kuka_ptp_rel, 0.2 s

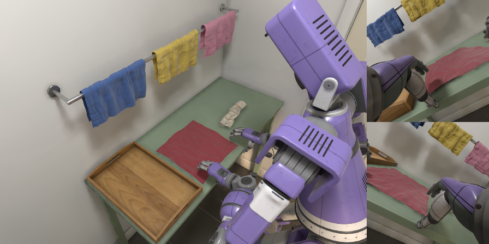R joints -11 25 -24 127 -44 -36 62, 355 -126 44, 51 9 -86, 86 0 51, 80, tips 15 -1 124, 21 94 125, 4 94 125, -13 94 122. L joints 30 49 -78 126 -50 -70 99, 354 108 42, 51 -9 -85, -86 0 -51, 85, tips 15 3 125, 22 -97 125, 4 -96 125, -12 -97 122. Torso joints 483. Base. Camera -5 683 972, 49 -55 -68, -76 -65 -2

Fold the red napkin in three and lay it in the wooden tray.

R: PTP_REL {A1 -1.05, A2 -3.72, A3 0.96, A4 -3.89, A5 -6.00, A6 4.61, A7 2.73}
R: GRIP(79.7)
L: PTP_REL {A1 -1.44, A2 0.54, A3 -0.12, A4 -3.55, A5 -3.91, A6 2.09, A7 4.35}
